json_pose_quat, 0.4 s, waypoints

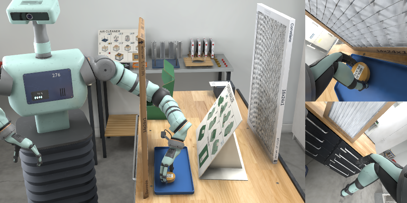R 341 -123 1120, 0 0 -100, 53 85 0, 80, tips 13 -7 104, 18 85 105, 3 86 106. L 413 381 975, 0 1 -100, -67 74 0, 53, tips 13 -6 104, 17 -72 106, 3 -71 105. Base. Camera 1571 -93 1821, -87 31 -39, 35 94 -2
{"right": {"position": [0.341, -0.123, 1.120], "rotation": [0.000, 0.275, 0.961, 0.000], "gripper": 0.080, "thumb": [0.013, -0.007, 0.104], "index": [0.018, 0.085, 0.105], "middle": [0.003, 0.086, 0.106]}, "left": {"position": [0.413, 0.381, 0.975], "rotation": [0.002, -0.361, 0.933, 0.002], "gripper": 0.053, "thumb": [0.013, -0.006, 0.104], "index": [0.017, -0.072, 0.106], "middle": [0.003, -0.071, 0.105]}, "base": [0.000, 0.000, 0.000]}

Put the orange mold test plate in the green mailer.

{"right": {"rotation": [0.001, 0.275, 0.961, 0.000], "thumb": [0.013, -0.007, 0.105], "middle": [0.003, 0.086, 0.105]}, "left": {"position": [0.400, 0.409, 1.121], "rotation": [0.002, -0.219, 0.976, 0.002], "gripper": 0.040, "thumb": [0.014, -0.022, 0.103], "index": [0.017, -0.062, 0.105], "middle": [0.003, -0.065, 0.104]}}
